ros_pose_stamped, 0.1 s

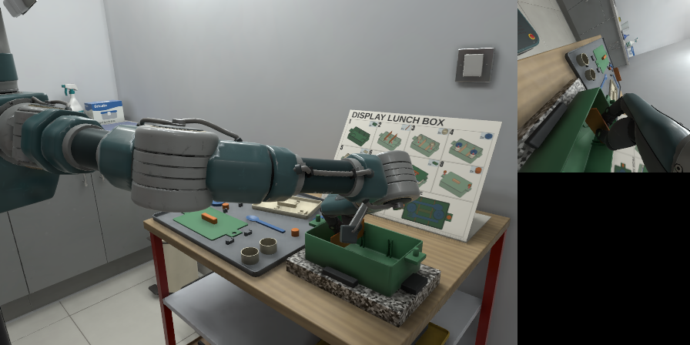R 433 -561 88, 52 4 -85, 9 99 10, 0, tips 15 38 124, 24 51 126, 7 51 125, -10 42 56, -22 42 51. Base. Camera -191 -855 434, 73 61 -30, 63 -78 -4
pose: {position: {x: 0.4332, y: -0.5605, z: 0.0882}, orientation: {x: 0.056, y: 0.961, z: 0.039, w: 0.267}}
gripper: {position: 0.0000}
thumb: {thumb_x: 0.0152, thumb_y: 0.0376, thumb_z: 0.1241}
index: {index_x: 0.0240, index_y: 0.0509, index_z: 0.1258}
middle: {middle_x: 0.0067, middle_y: 0.0514, middle_z: 0.1255}
ring: {ring_x: -0.0099, ring_y: 0.0422, ring_z: 0.0559}
little: {little_x: -0.0219, little_y: 0.0421, little_z: 0.0510}
base: {forward: 0.0000, left: 0.0000, turn_left: 0.000}

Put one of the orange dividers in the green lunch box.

pose: {position: {x: 0.4332, y: -0.5603, z: 0.0711}, orientation: {x: 0.056, y: 0.961, z: 0.038, w: 0.267}}
thumb: {thumb_x: 0.0165, thumb_y: 0.0491, thumb_z: 0.1203}
index: {index_x: 0.0224, index_y: 0.0451, index_z: 0.1236}
middle: {middle_x: 0.0060, middle_y: 0.0460, middle_z: 0.1229}
ring: {ring_x: -0.0100, ring_y: 0.0424, ring_z: 0.0558}
little: {little_x: -0.0216, little_y: 0.0421, little_z: 0.0509}
